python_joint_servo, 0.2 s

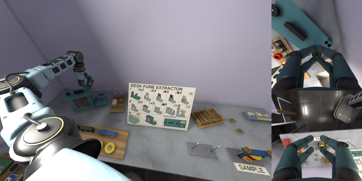R joints -11 125 3 85 -55 84 64, 432 -496 323, 0 0 -100, -41 91 0, 15, tips 19 -16 131, 19 16 131, -19 16 131, -19 -15 131. L joints 79 97 -79 76 91 -91 164, 336 649 198, -1 0 -100, 100 9 -1, 0, tips 19 6 131, 19 -7 130, -19 -6 131, -19 6 131. Torso joints 741. Base. Head 36 42. Camera 120 50 629, 60 44 -67, 59 -81 0
right.servo_j([-0.197, 2.174, 0.057, 1.482, -0.967, 1.473, 1.109])
right.gripper.move(0.015)
right.move_thumb(0.019, -0.016, 0.131)
right.move_index(0.019, 0.016, 0.131)
right.move_middle(-0.019, 0.016, 0.131)
right.move_ring(-0.019, -0.015, 0.131)
left.servo_j([1.377, 1.698, -1.379, 1.320, 1.594, -1.583, 2.859])
left.gripper.move(0.000)
left.move_thumb(0.019, 0.006, 0.131)
left.move_index(0.019, -0.007, 0.130)
left.move_middle(-0.019, -0.006, 0.131)
left.move_ring(-0.019, 0.006, 0.131)
torso.move(0.741)
base.move(0.000, 0.000, 0.000)
head.move(0.627, 0.732)

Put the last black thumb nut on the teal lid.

right.move_thumb(0.019, -0.015, 0.131)
right.move_ring(-0.019, -0.016, 0.131)
left.servo_j([1.361, 1.707, -1.418, 1.317, 1.609, -1.524, 2.877])
left.move_thumb(0.019, 0.001, 0.128)
left.move_index(0.019, 0.002, 0.126)
left.move_middle(-0.019, 0.003, 0.127)
left.move_ring(-0.019, -0.003, 0.127)
